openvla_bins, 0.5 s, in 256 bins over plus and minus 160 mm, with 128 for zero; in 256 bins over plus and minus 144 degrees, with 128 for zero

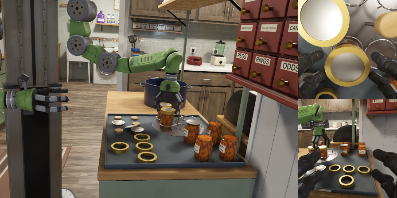R -302 1 891, 96 -1 28, 27 28 -92, 81, tips 18 -49 147, 18 48 147, -18 48 147, -18 -49 147. L 94 50 1236, -6 96 27, 95 14 -28, 73, tips 18 44 146, 18 -45 146, -18 -44 147, -18 44 147. Base. Camera 485, 7 -96 -27

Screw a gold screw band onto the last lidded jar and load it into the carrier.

128 128 128 128 128 128 165 128 128 128 128 128 128 128 128 128 128 128 128 108 104 93 129 115 125 147 128 128 128 128 128 128 128 128 128 128 128 128 128 128 128
